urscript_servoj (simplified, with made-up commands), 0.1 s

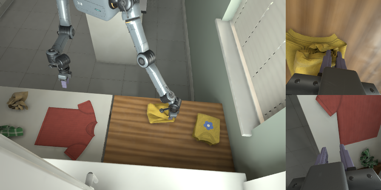R joints 14 -4 -25 90 -63 -98 -28, 455 -29 1010, 23 -8 -97, 89 42 18, 34. L joints 21 28 75 27 24 -57 21, 230 712 811, 0 0 -100, 88 47 0, 15. Torso joints 648. Base. Camera 907 753 2093, -49 -21 -84, -46 89 5
right: servoj([0.2434, -0.0646, -0.4293, 1.5634, -1.0939, -1.7084, -0.4835])
right: rq_move(163)
left: servoj([0.3586, 0.4959, 1.3055, 0.4738, 0.4224, -0.9986, 0.3670])
left: rq_move(216)
set_torso([0.648])
set_base([0.000, 0.000, 0.0000])

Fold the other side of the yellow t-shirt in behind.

left: servoj([0.3561, 0.4895, 1.3113, 0.4839, 0.4273, -0.9998, 0.3668])
left: rq_move(194)
